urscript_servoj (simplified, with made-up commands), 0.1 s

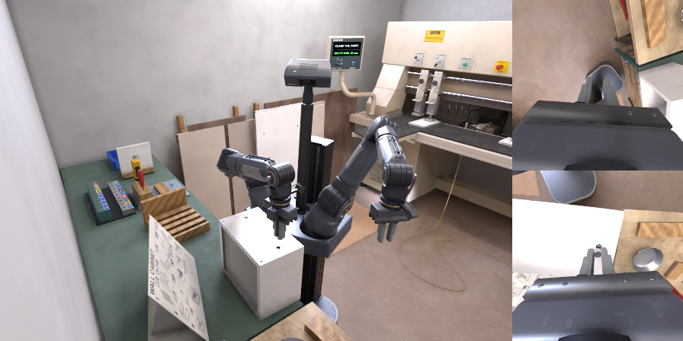R joints -27 63 59 55 -56 103 -98, 425 166 303, -1 0 -100, 18 98 0, 13. L joints -8 -14 -34 98 -26 85 20, 263 460 321, 0 0 -100, 70 -71 0, 20. Torso joints 577. Base. Camera 1149 618 946, -72 -54 -43, -60 80 -1
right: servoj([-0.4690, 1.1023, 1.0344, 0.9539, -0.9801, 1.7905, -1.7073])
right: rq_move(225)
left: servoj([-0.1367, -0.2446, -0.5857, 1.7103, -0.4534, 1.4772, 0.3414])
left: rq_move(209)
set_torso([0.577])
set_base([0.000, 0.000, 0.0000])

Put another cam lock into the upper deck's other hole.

right: servoj([-0.4717, 1.1117, 1.0307, 0.9594, -0.9905, 1.7770, -1.7368])
right: rq_move(255)
left: servoj([-0.1368, -0.2441, -0.5864, 1.7097, -0.4524, 1.4775, 0.3406])
set_base([0.000, 0.000, 0.0002])
